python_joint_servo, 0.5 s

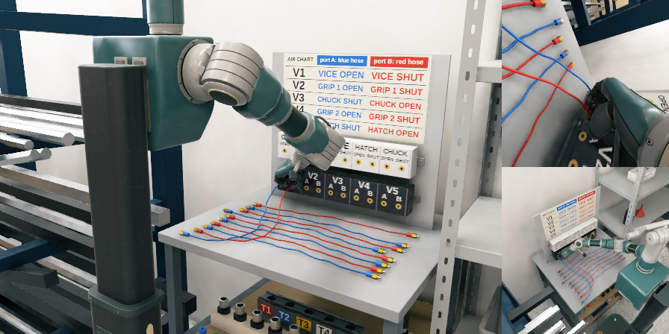R joints 56 10 -69 50 83 -37 -85, 688 76 72, 52 4 -85, -8 100 0, 5, tips 18 32 107, 18 62 107, 6 44 73, -10 40 65, -22 39 57. Torso joints 864. Base. Camera -651 -737 562, 78 57 -26, 59 -80 0
arm.servo_j([0.979, 0.178, -1.204, 0.870, 1.456, -0.650, -1.479])
arm.gripper.move(0.005)
arm.move_thumb(0.018, 0.032, 0.107)
arm.move_index(0.018, 0.062, 0.107)
arm.move_middle(0.006, 0.044, 0.073)
arm.move_ring(-0.010, 0.040, 0.065)
arm.move_little(-0.022, 0.039, 0.057)
torso.move(0.864)
base.move(0.000, 0.000, 0.000)

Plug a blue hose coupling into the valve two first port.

arm.servo_j([0.979, 0.338, -1.282, 1.159, 1.324, -0.629, -1.202])
arm.gripper.move(0.006)
arm.move_thumb(0.018, 0.031, 0.107)
arm.move_index(0.018, 0.062, 0.108)
arm.move_ring(-0.010, 0.041, 0.065)
arm.move_little(-0.021, 0.040, 0.058)
base.move(0.000, 0.000, 0.001)
